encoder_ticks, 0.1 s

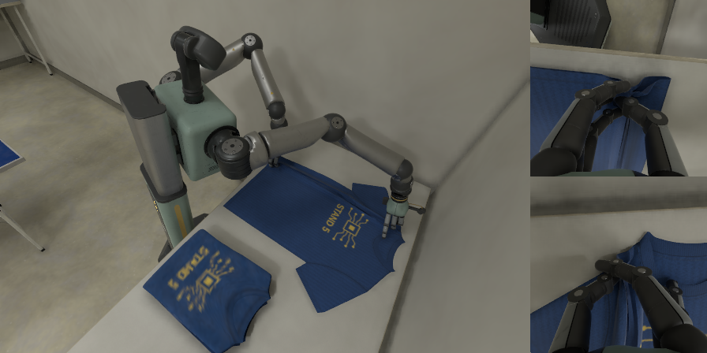R joints 100 8 119 61 48 22 -11, 625 -615 23, 10 -29 -95, -92 -39 2, 0, tips 0 -6 144, 23 -21 135, 0 12 147, -23 81 144. L joints 116 -5 -121 110 -51 13 44, 397 -59 23, 2 0 -100, 93 37 1, 0, tips 0 3 143, 23 7 141, 0 -14 146, -23 4 144. Torso joints 625. Base. Camera -225 -767 942, 43 53 -74, 82 -56 7
3182,2136,3402,2738,2595,2293,1926,0,0,-6,144,23,-21,135,0,12,147,-23,81,144,3370,1992,673,3297,1467,2198,2552,0,0,3,143,23,7,141,0,-14,146,-23,4,144,625,0,0,2048

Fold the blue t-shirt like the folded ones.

3196,2128,3389,2766,2603,2282,1913,0,0,21,125,23,-20,135,0,-17,133,-23,80,145,3380,1995,686,3309,1459,2204,2564,0,0,-22,125,23,12,139,0,5,139,-23,15,138,625,0,0,2048
